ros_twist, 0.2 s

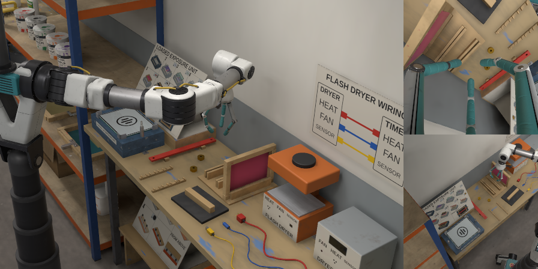R 418 -588 234, 13 9 -99, 37 92 13, 44, tips 0 -28 200, 25 14 199, -24 14 199. Base. Camera -1400 -1221 1331, 81 31 -50, 37 -93 1

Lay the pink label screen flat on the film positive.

twist: {linear: {x: -0.034, y: -0.231, z: -0.007}, angular: {x: 0.17, y: 0.12, z: -0.47}}
gripper: {position: 0.044}
thumb: {thumb_x: 0.000, thumb_y: 0.000, thumb_z: 0.000}
index: {index_x: 0.000, index_y: 0.000, index_z: 0.000}
middle: {middle_x: 0.000, middle_y: 0.000, middle_z: 0.000}
cmd_vel: {linear: {x: 0.000, y: 0.000}, angular: {z: 0.00}}
